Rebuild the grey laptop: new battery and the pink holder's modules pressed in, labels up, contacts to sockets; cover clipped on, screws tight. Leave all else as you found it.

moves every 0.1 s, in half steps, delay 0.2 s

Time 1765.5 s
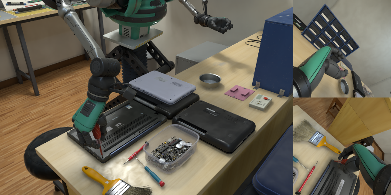C531 R462624395509597523432523431010t515532624i524558625m506556624r490544556l478542550e432531465 L590595575479500402402500521042t515482624i523425626m506425625r490460566l479461560e535562691

R500506500500508500500
hold
hold
R500504500500502500500
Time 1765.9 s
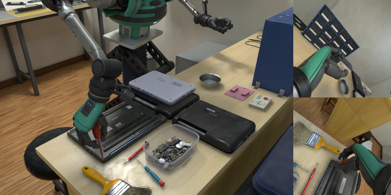C531 R462624395511597523425523438010t515532624i524558625m506556624r490544556l478542550e432533464 L590594575479500402402500521042t515482624i523425626m506425625r490460566l479461560e535562691

R499504502500506500500
R500504503500512500500
R502504501500516500500
R502504501500518500500
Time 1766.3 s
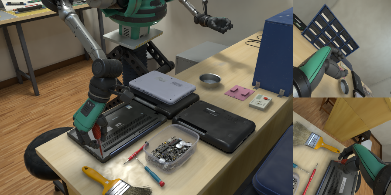C531 R461624395512597522424523440010t515532624i524558625m506556624r490544556l478542551e432533464 L590595575479500402402500521042t515482624i523425626m506425625r490460566l479461560e535562691

R500506500503518500500
R500506500503518500500
R500504503500522500500
R500504503500526500500
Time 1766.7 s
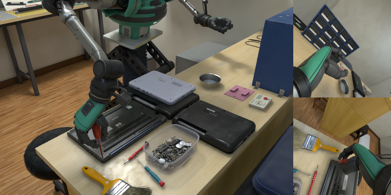C531 R462624395515597521417523450010t515532624i524558625m506556624r490544556l478542550e433536463 L590594575479500402402500521042t515482624i523425626m506425625r490460566l479461560e535562691

R500506503500528500500
R499506502500530500500
R499504502500532500500
R499504502503532500500
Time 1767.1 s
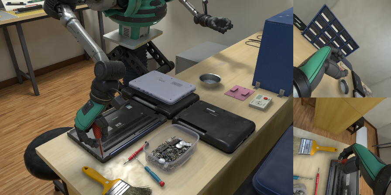C531 R462624395518597517409523466010t515532624i524558625m506556624r490544556l478542550e433539462 L590594575479500402402500521042t515482624i523425626m506425625r490460566l479461560e535562691

R500504503503534500500
R500506503500536500500
R500504503500536500500
R500504503500536500500
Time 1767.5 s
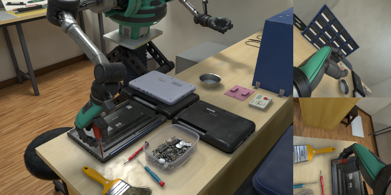C531 R462624396522597513403523489010t515532624i524558625m506556624r490544556l478542550e434544462 L590594575479500402402500521042t515482624i523425626m506425625r490460566l479461560e535562691

R500504503502534501500
R500504500502534501500
R502506501500532500500
R500506503500528500500
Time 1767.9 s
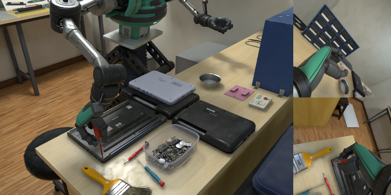C531 R462624396524597507404523514010t515532624i524558625m506556624r490544556l478542550e435550461 L590595575479500402402500521042t515482624i523425626m506425625r490460566l479461560e535562691

R499504502500526500500
R500504500501524498500
R500504500501524498500
R502506501502522501500
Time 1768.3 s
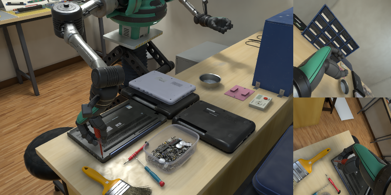C531 R462624396525597502409523533010t515532624i524558625m506556624r490544556l478542550e436554461 L590595575479500402402500521042t515482624i523425626m506425625r490460566l479461560e535562691

hold
R500506500500504500500
hold
hold
